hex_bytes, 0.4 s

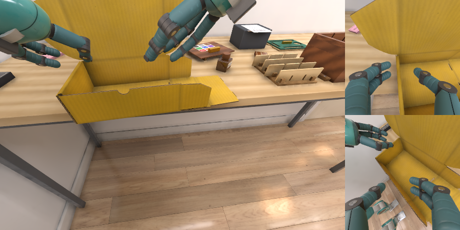R -10 92 261, -66 75 11, 43 25 87, 51, tips 0 -45 146, 12 22 146, -12 24 146. L -208 112 285, -2 71 70, 100 0 3, 48, tips 0 32 145, 12 -32 146, -12 -32 147. Base. Head -8 44. Camera 1023, 0 69 72, 100 0 0

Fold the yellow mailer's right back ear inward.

6E69E86F67938EA631B418008F68038008008008008008007DE9147E35357E4C3E9ED800800800800800800800800800800800800800800
